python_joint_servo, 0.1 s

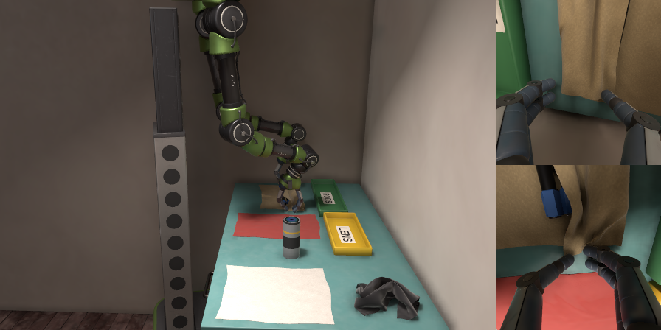R joints -16 0 73 19 -106 30, 359 -106 816, 3 0 -100, 97 -25 3, 14, tips 0 -15 144, 12 15 145, -12 17 146. L joints -7 5 73 -4 -108 -8, 443 178 843, 17 -5 -98, -95 25 -17, 68, tips 0 43 145, 12 -42 147, -12 -42 146. Torso joints 812. Base. Camera -136 -1674 1491, 19 94 -28, 98 -20 -1
right.servo_j([-0.282, -0.001, 1.272, 0.335, -1.846, 0.526])
right.gripper.move(0.014)
right.move_thumb(0.000, -0.015, 0.144)
right.move_index(0.012, 0.015, 0.145)
right.move_middle(-0.012, 0.017, 0.146)
left.servo_j([-0.129, 0.081, 1.282, -0.067, -1.882, -0.134])
left.gripper.move(0.068)
left.move_thumb(0.000, 0.043, 0.145)
left.move_index(0.012, -0.042, 0.147)
left.move_middle(-0.012, -0.042, 0.146)
torso.move(0.812)
base.move(0.000, 0.000, 0.000)

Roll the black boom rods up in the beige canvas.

right.servo_j([-0.279, 0.010, 1.253, 0.332, -1.841, 0.521])
right.gripper.move(0.000)
right.move_thumb(0.000, 0.004, 0.135)
right.move_index(0.012, 0.000, 0.139)
right.move_middle(-0.012, 0.000, 0.139)
left.servo_j([-0.128, 0.080, 1.281, -0.065, -1.874, -0.134])
left.gripper.move(0.069)
left.move_thumb(0.000, 0.044, 0.146)
left.move_index(0.012, -0.041, 0.146)
left.move_middle(-0.012, -0.043, 0.146)
